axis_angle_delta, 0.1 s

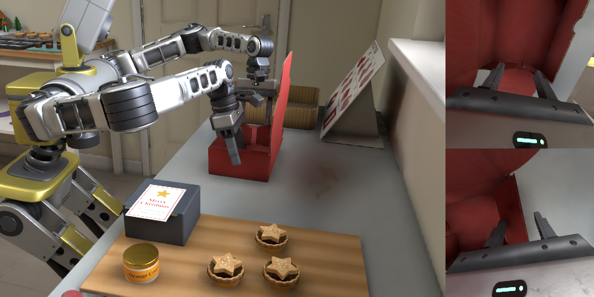R 485 -121 64, 28 -5 -96, -18 -98 0, 59. L 522 87 84, -1 -17 -98, -98 18 -2, 63. Base. Camera 508 -1034 480, -6 91 -40, 100 8 2

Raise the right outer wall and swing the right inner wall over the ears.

right position: 0.1 0.0 -2.4; rotation: -0.23 -0.97 0.00 7.8; gripper: 5.8
left position: 0.2 0.1 -1.3; rotation: 0.58 0.81 0.06 0.7; gripper: 6.4
